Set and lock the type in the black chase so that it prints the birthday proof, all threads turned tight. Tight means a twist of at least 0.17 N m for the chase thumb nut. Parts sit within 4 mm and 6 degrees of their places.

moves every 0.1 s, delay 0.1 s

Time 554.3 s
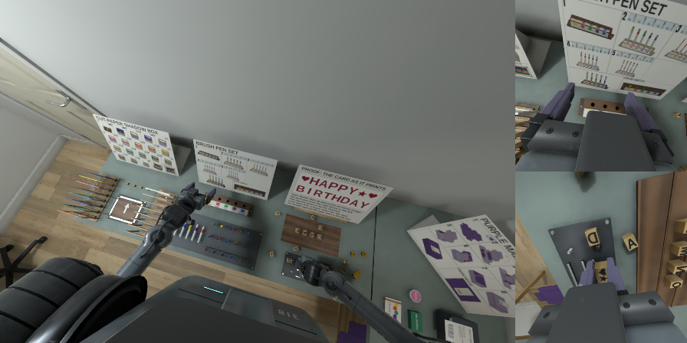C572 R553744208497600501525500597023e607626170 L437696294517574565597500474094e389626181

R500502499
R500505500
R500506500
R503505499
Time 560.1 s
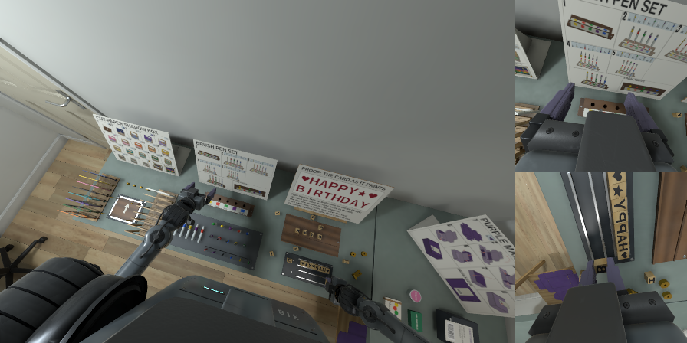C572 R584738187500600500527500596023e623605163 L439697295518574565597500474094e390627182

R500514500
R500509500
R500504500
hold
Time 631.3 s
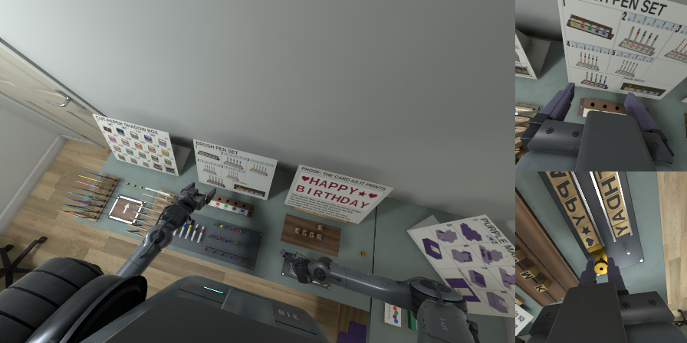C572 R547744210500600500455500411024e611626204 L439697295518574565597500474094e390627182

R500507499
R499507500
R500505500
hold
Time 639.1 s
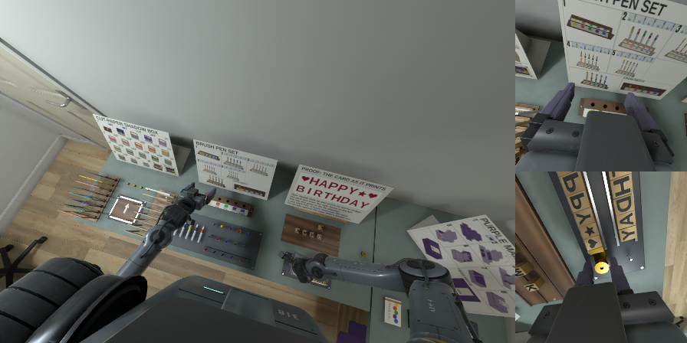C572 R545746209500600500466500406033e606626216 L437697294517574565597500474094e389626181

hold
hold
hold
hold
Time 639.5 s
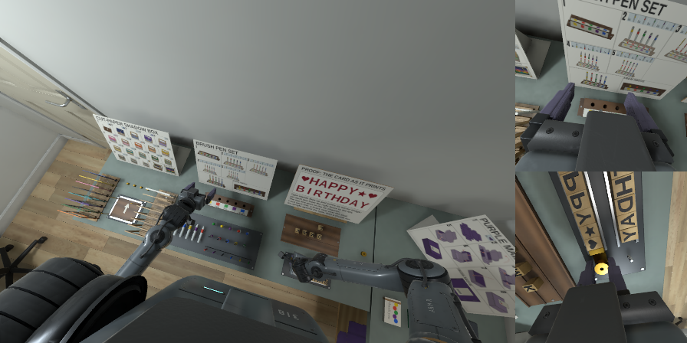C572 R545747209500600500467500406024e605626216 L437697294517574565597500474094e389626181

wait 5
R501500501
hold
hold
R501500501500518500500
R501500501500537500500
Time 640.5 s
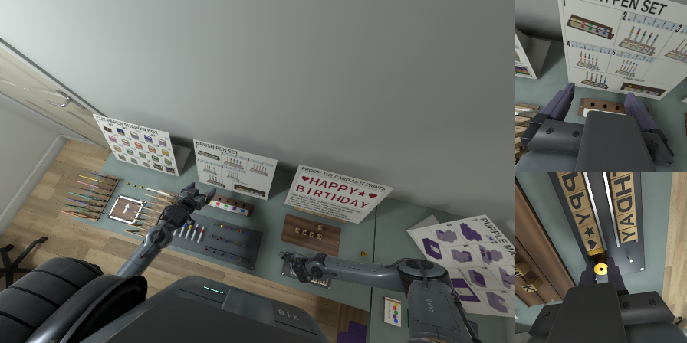C572 R545747209500600500463500407024e605626216 L437697294517574565597500474094e389626181

R501500501500549500500
R501500501500554500500
R501500501500556500500
R501500501500557500500
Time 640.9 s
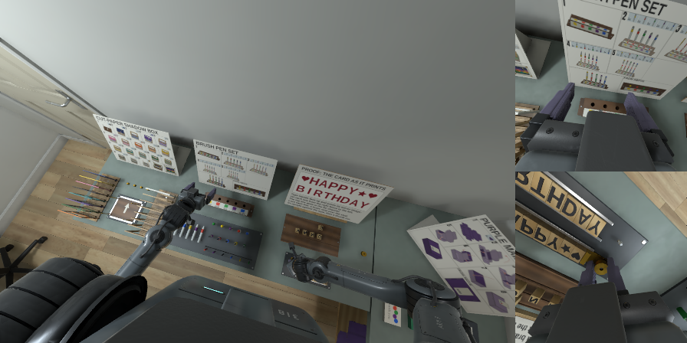C572 R545747209500600500409500458024e607628204 L437697294517574565597500474094e389626181

R500500501500557500500
R500500500500557500500
R500500500501557500500
R500500500500556500500
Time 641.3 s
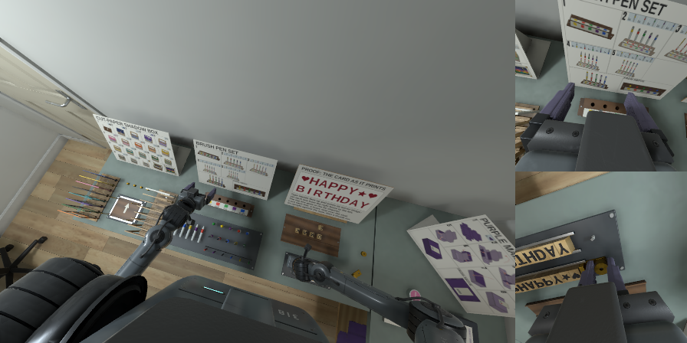C572 R545747210500600500410500543024e607630190 L437697294517574565597500474094e389626181

R500500500500556500500
R500500500500557500500
R500500500500557500500
R500500500500556499500
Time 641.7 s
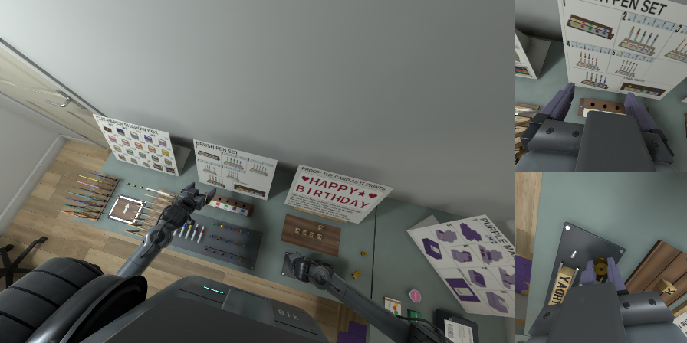C572 R545747210500600500475500597024e603631178 L437697294517574565597500474094e389626181

R500500500500556500500
R500500500500557500500
R500500500500557500500
R500500500500556500500
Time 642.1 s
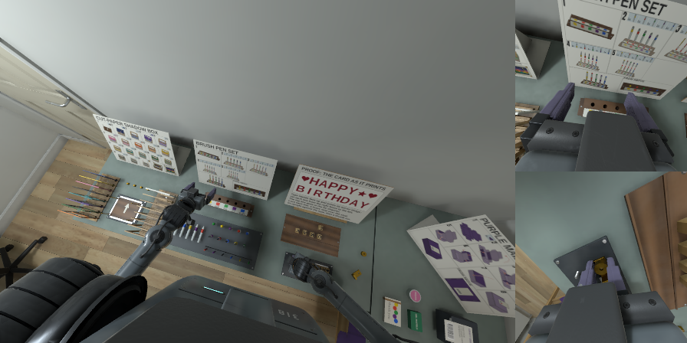C572 R545747210500600500558500581024e596633165 L437697294517574565597500474094e389626181

R500500500500556500500
R500500500500556500500
R500500500500557500500
R500500500500557499500
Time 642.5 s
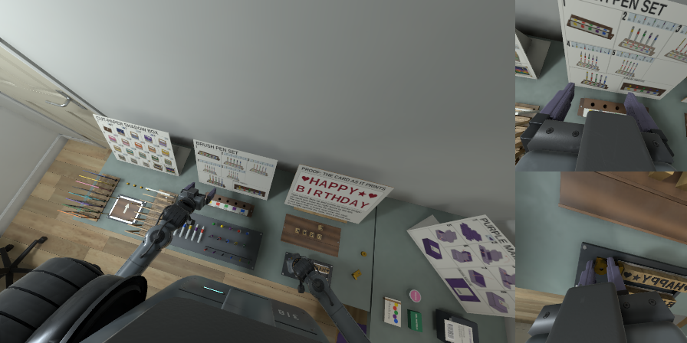C572 R545747210500600500600500509024e584634152 L437697294517574565597500474094e389626181

R500500500500556499500
R500500500500556500500
R500500500500556500500e450500487
R500500500500556500500
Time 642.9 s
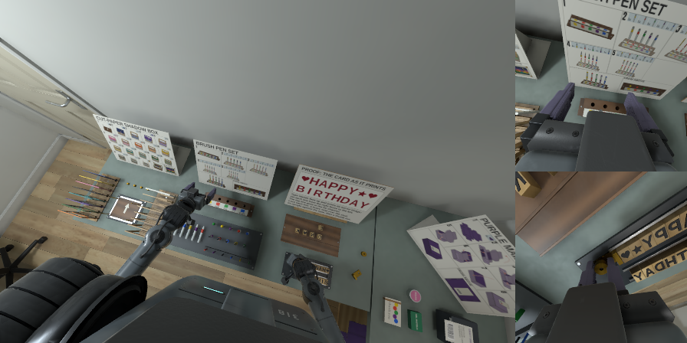C572 R545747210500600500570500429024e563634142 L437697294517574565597500474094e389626181

R500500500500556500500
R500500500500556500500e445497503
R500500499500556500500
R500500499500556500500e448496514
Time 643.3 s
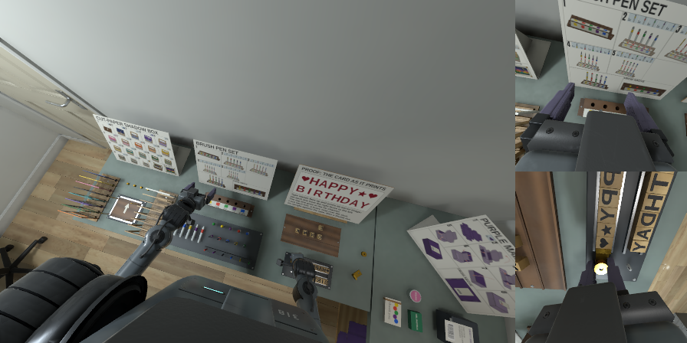C572 R545747210500600500502500400024e539634141 L437697294517574565597500474094e389626181

R500500499500550500500e470497510
R499500498500542500510e491499503
R499500498499524500505
R499500498499507500500
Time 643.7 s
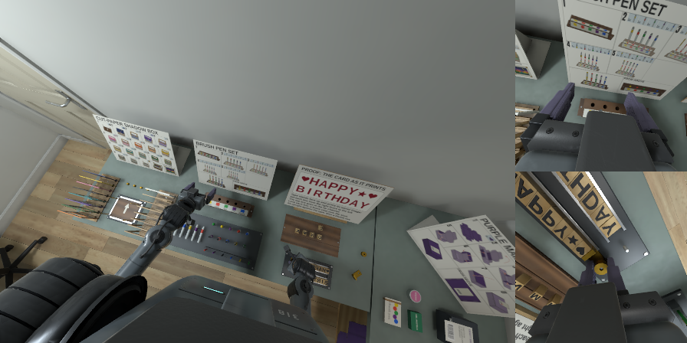C572 R545747210500600501432500427024e525632145 L437697294517574565597500474094e389626181

R499500498500500500500
R500499502501496500500
R500493502500481500500e521500489
R500487501500464500500e539499481
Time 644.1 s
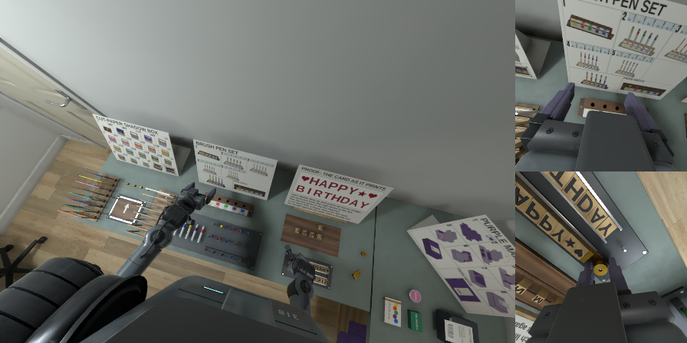C572 R545747210500600500431500428029e524632145 L437696294517574565597500474094e389626181

R501490500500452500500e550500483
R500497501500446500504e555502491
R500500502500444500500
R501500500500444501500
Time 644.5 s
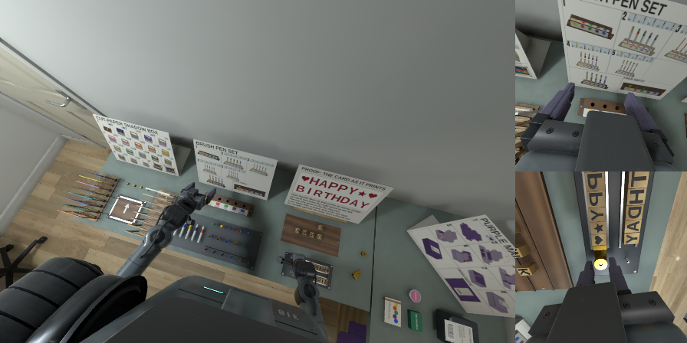C572 R545743210501600500498500400029e545633138 L437697294517574565597500474094e389626181

R500500500500444501500e556501509
R500500500500444501500
R501500501500444500500
R500500501500444500500
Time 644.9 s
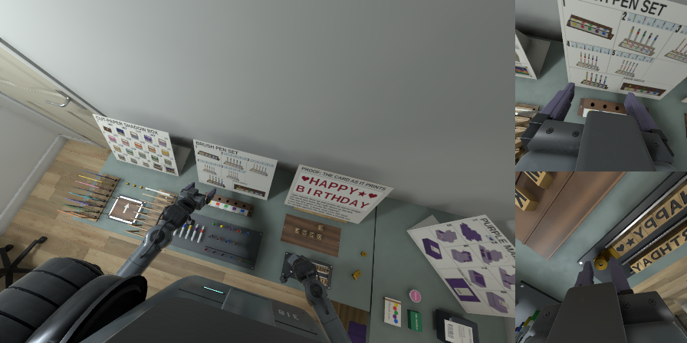C572 R545743210500600500575500434033e570633142 L437697294517574565597500474094e389626181

R500500501499444501500
R500500500499444501500
R500500500500445500500
R500500500500445500500
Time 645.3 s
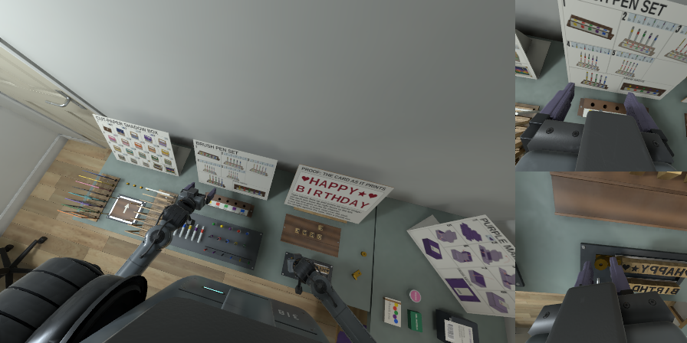C572 R545743210500600500599500515033e588632153 L437697294517574565597500474094e389626181

R499500501499444501500
R500500501499444501500
R500500500500444500500
R500500500500444500500
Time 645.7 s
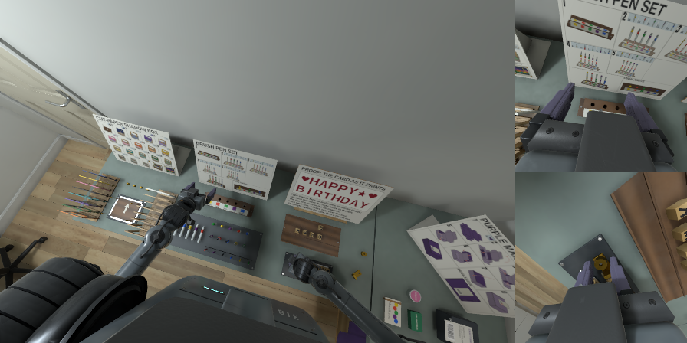C572 R545744210500600500562500579033e599631166 L437697294517574565597500474094e389626181

R499500500500444500500
R499500501500444500500
R500500500499444500500
R500500500499444500500e509496531
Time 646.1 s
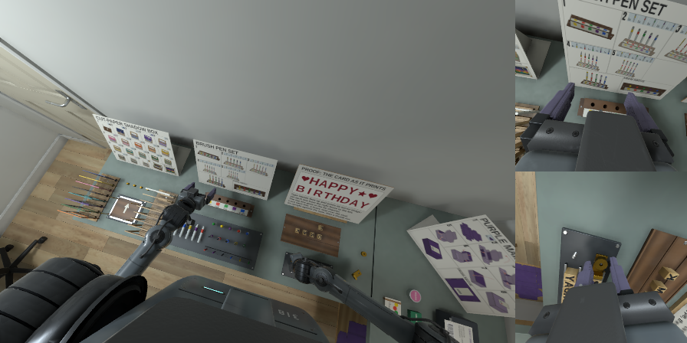C572 R545744210500600501470500595033e605630178 L437697294517574565597500474094e389626181

R500500500500444500500
R500500501500444500500
R499500500499444500500
R499500501499444500500
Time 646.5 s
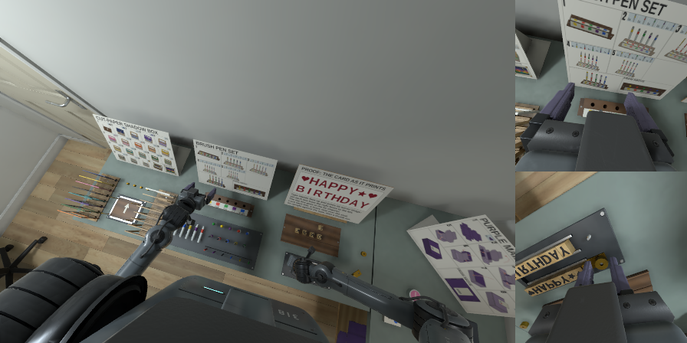C572 R545744210500600500408500539033e609628192 L437697294517574565597500474094e389626181

R500500500500444500500
R500500500500445501500
R500504500499450500500
R500508501500458500500
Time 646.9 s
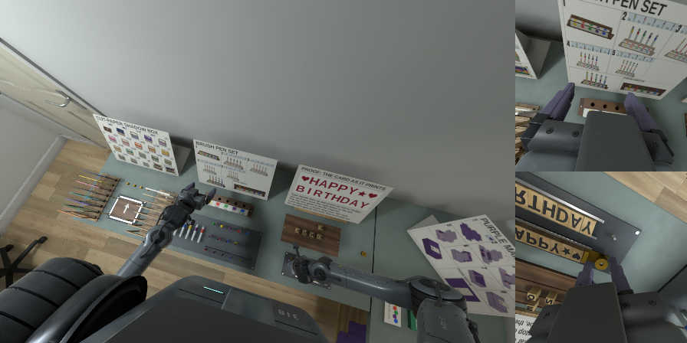C572 R545744210500600500406500466033e609626204 L437697294517574565597500474094e389626181

R499508500500475500500
R501506499500492500482
R500503499
hold
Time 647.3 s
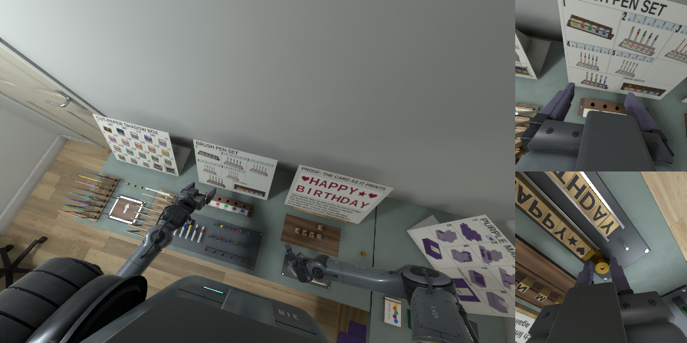C572 R545747210500600500427500431033e607626211 L437697294517574565597500474094e389626181

hold
hold
hold
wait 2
R501500501500518499500
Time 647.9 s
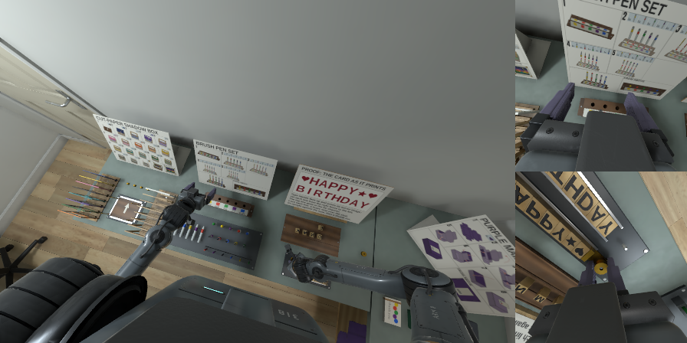C572 R545747209500600500427500431024e607627211 L437697294517574565597500474094e389626181

R501500501500537500500
R501500501500548500500
R501500501500554500500
R500500500500556500500
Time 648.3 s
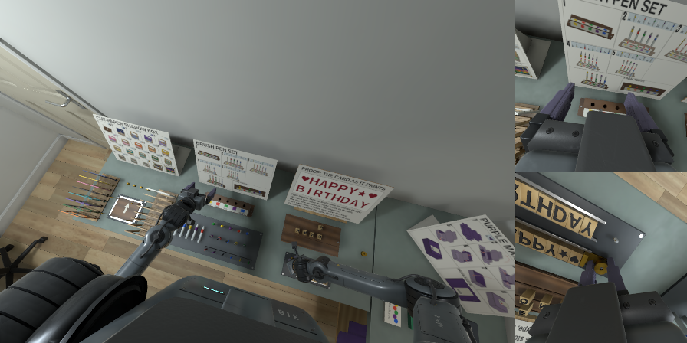C572 R545747209500600500407500462024e608628203 L437697294517574565597500474094e389626181

R500500500500556500500
R500500500500556500500
R500500500500557500500
R500500500500557500500
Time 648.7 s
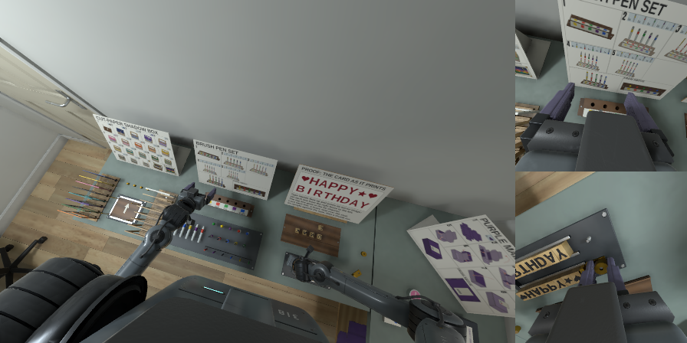C572 R545747210500600500411500545024e607630190 L437697294517574565597500474094e389626181

R500500500500556499500
R500500500500556499500
R500500500500556500500
R500500500500556500500
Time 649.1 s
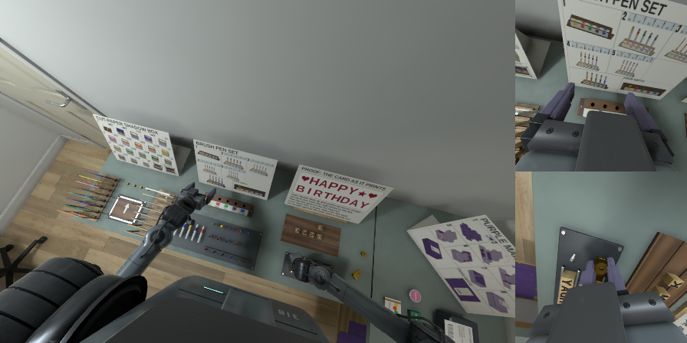C572 R545747210500600500488500599024e603631177 L437697294517574565597500474094e389626181

R500500500500557500500e486503475
R500500500500557500500
R500500500500556500500
R500500501500556500500
